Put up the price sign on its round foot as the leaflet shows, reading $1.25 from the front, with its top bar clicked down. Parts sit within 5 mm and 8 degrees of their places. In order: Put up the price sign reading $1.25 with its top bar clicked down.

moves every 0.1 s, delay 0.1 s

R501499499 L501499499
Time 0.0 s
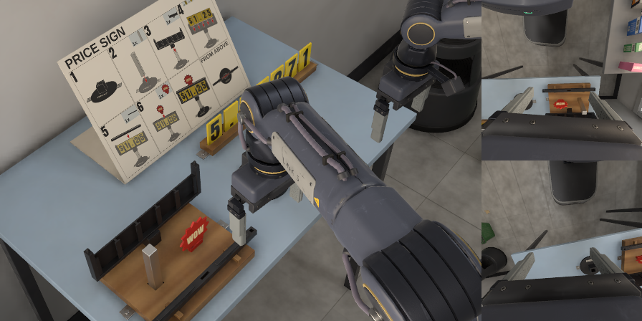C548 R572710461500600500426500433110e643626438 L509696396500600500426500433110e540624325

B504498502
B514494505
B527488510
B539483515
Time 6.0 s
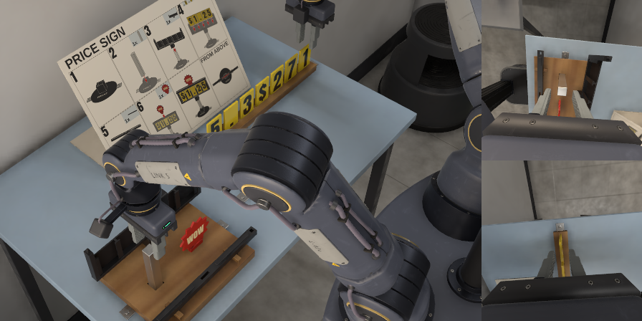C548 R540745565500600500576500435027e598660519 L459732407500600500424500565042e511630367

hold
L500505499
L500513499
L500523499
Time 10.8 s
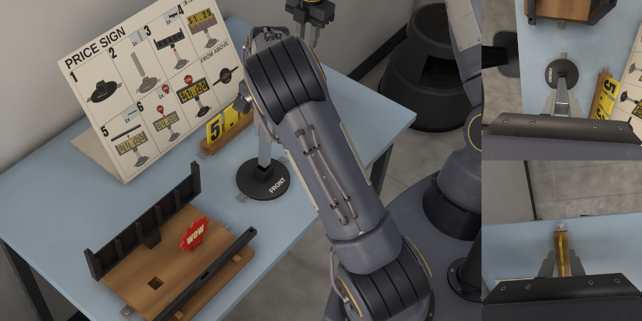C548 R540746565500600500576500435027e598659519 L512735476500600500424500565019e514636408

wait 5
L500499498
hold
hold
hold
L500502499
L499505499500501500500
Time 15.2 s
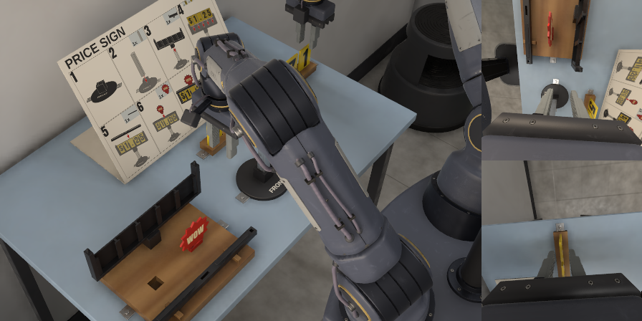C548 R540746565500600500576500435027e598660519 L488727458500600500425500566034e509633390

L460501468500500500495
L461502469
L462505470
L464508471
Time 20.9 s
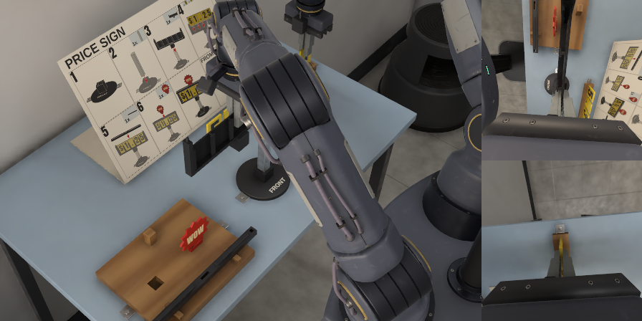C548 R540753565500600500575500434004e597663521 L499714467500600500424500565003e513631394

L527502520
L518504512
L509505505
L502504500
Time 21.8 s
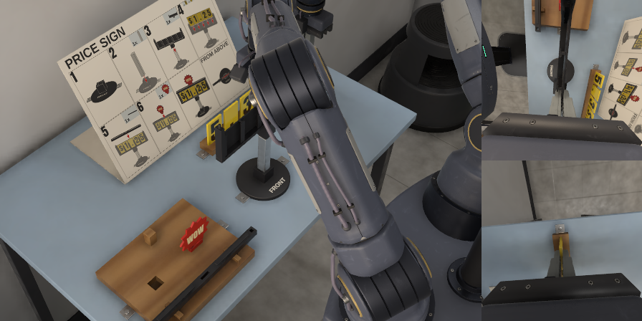C548 R540753565500600500575500434004e597663521 L511717476500600500424500565003e515633402

L500504498501500500500
L500505498
L500506498
L500512499
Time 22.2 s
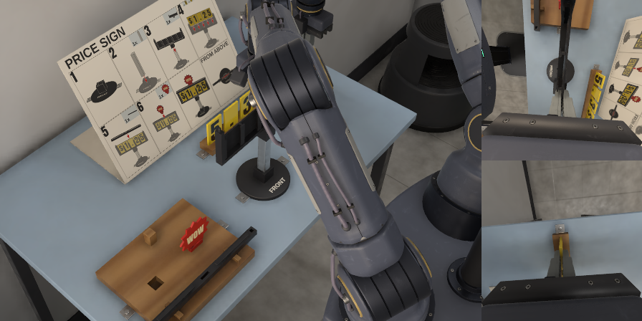C548 R540753565500600500575500434004e597663521 L511719476500600501424500565003e515633402

L500516499
L500515498
L501511498
L501505499
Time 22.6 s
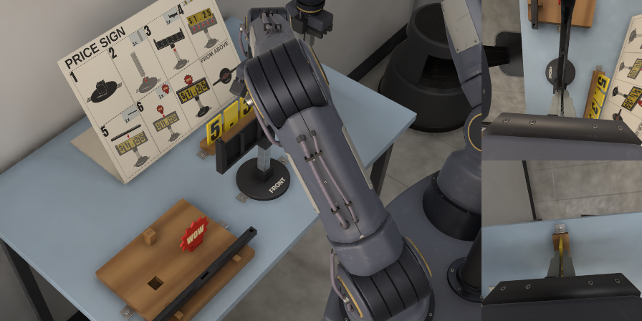C548 R540753565500600500575500434004e597663521 L511726476500600500424500565003e514634404

L500501499
hold
hold
L500500499500500500523
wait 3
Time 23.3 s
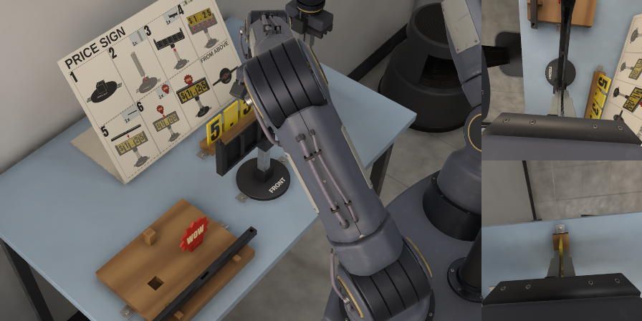C548 R540753565500600500575500434004e597663521 L511726476500600500424500565003e514635405

hold
hold
hold
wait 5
L500499498
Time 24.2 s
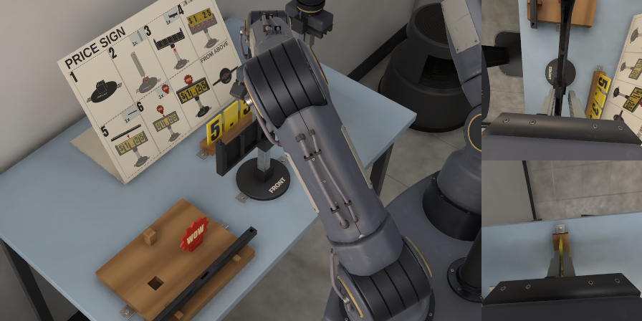C548 R540753565500600500575500434004e597663521 L511727476500600500424500565026e514635405

hold
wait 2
R501493499 L500493498
R501485499 L500484498
R500472498 L500473498
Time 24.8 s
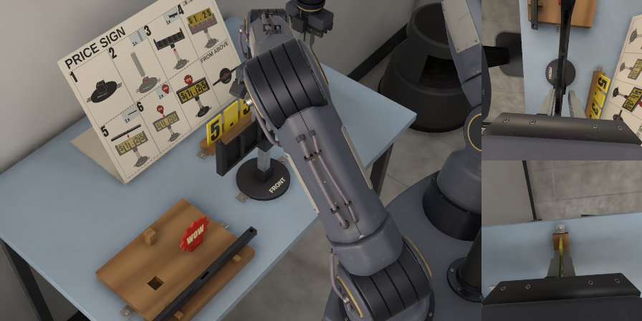C548 R540751565500600500575500434004e597662521 L511725476500600500424500565026e514634404

R500462498 L499466495
R500453498 L495466484
R499448496e505486492 L489470471500500500503
R497445492 L484479459
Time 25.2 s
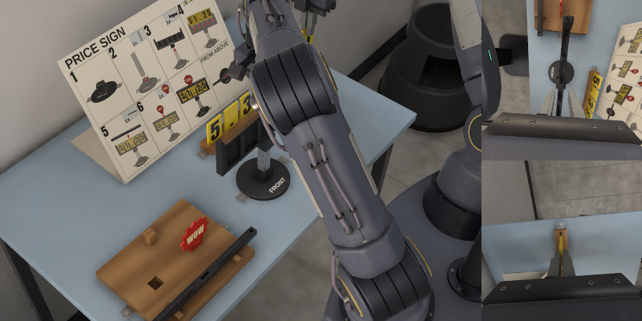C548 R540734565500600500575500434004e599656517 L509711472500600501424500565026e516631398

R496446488 L481486452500500500505
R493450480 L480492450
R491453473 L479495448500500500506
R488460465500499500500 L479497448
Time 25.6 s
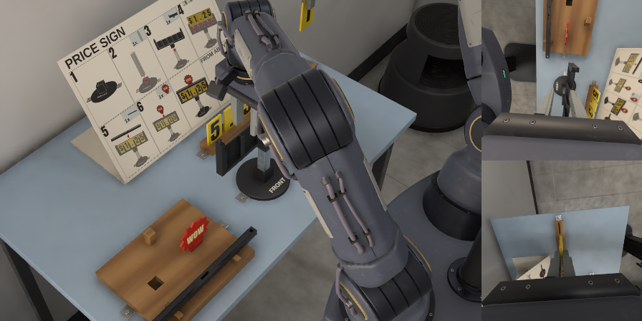C548 R537712558500600500575500434004e600649512 L501706452500600501424499565032e518626380

R486467459 L479500449
R484476454 L480505450
R483484452 L481511452499500500503
R482490449 L482518455
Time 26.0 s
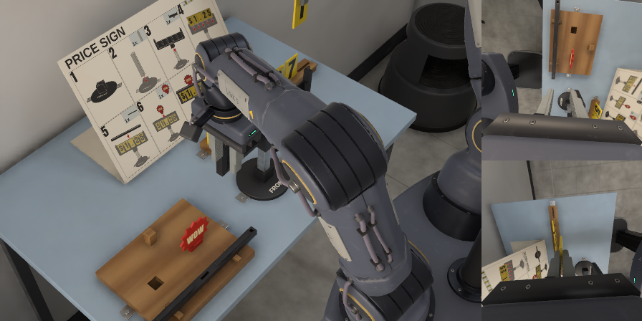C548 R531699540500600500576500435004e600641504 L492707430500600501424499565035e524624364

R482494449 L484524460
R482498448 L487531465
R482499448 L489537471
R482499448 L492541479
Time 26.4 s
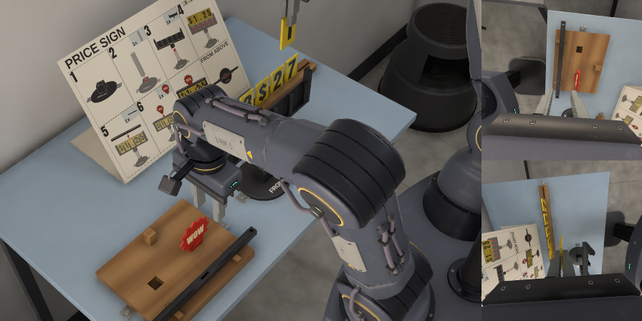C548 R523697518500600500576500435004e599636498 L485719414500600501424500565035e527624358

R482499448 L494543485
R482500450 L497543490
R482500450 L499545493
R484500454 L500542497
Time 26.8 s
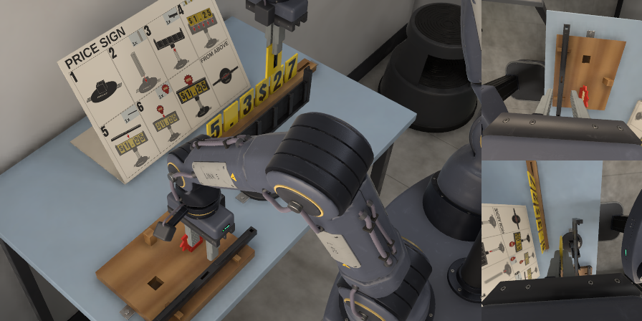C548 R514697496500600500576500435004e594634492 L482738408500600500424500565035e520626362

R485500455 L501540499
R486500458 L501529500
R486500459 L501519499
R488502463e483505491 L501508499
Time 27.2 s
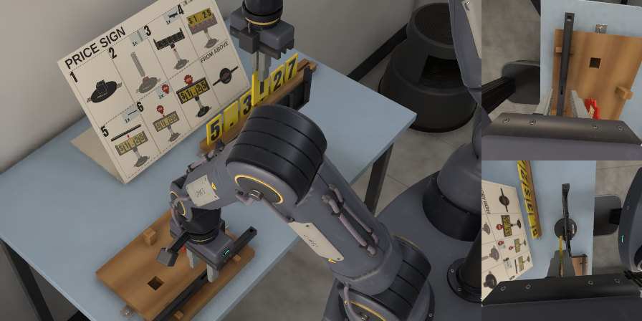C548 R507698477500600500576500435004e586634487 L482754407500600500424500565035e509630370

R490503469 L501502500
R494505480
R498505489
R500504497
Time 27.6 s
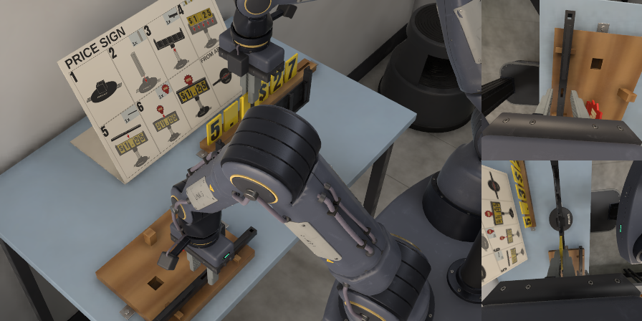C548 R503700466500600500576500435004e580636483 L482755407500600500424500565035e508631371

hold
hold
R502499500
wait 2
R502499500 L502499501
hold
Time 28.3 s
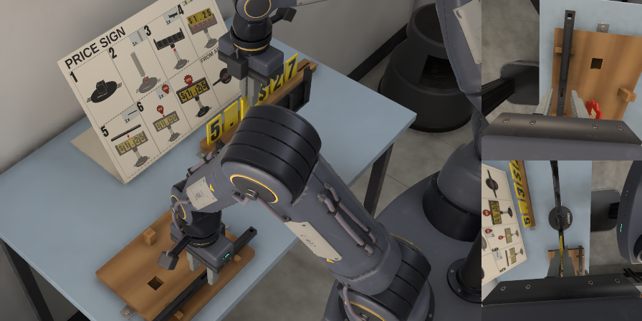C548 R503700466500600500576500435004e580636483 L482755407500600500424500565035e508631371

hold
hold
R502503500
R501507501
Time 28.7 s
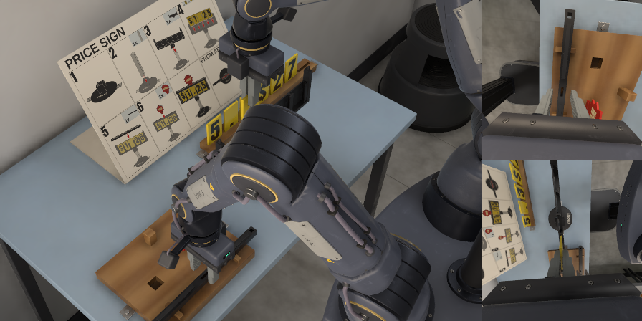C548 R503700466500600500576500435004e580636483 L482755408500600500424500565035e508631371

R501508501
R501507500
R502510500
R502515500
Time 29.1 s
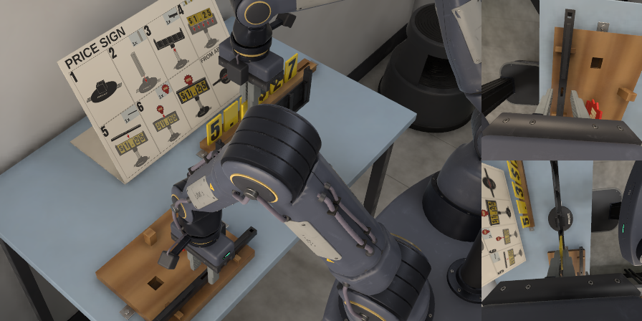C548 R503704466500600500576500435004e579636484 L482755408500600500424500565035e508631371

R501522500
R501526500
R501522500
R502513500
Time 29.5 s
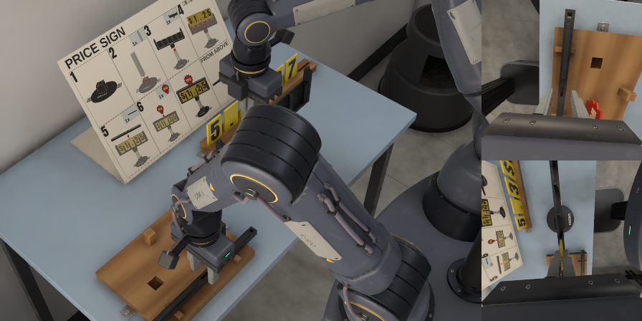C548 R503714466500600500576500435004e578638485 L482755408500600500424500565035e508631371

R502506499
hold
R501500500
hold
hold
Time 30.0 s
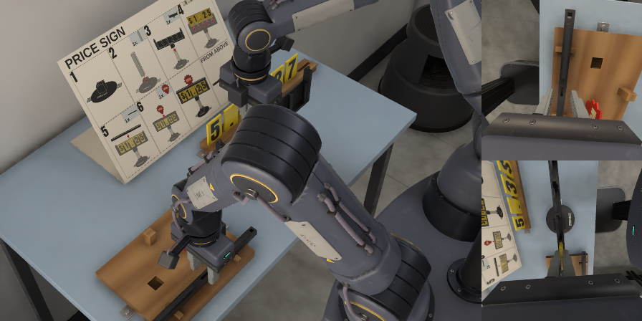C548 R503717466500600500576500435004e577638485 L482755408500600500424500565035e508631371

hold
R502499500500500500522
hold
R501499500
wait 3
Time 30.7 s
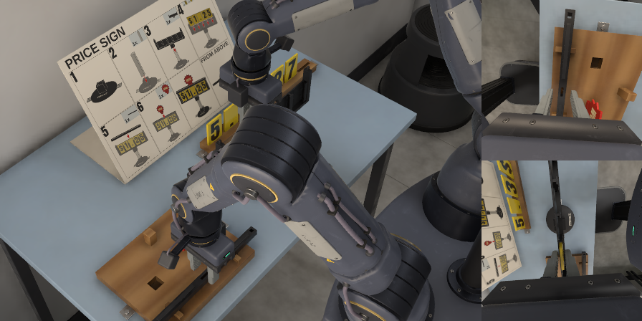C548 R503717466500600500576500435021e577639485 L482755408500600500424500565035e508631371

hold
hold
hold
hold
R502493500
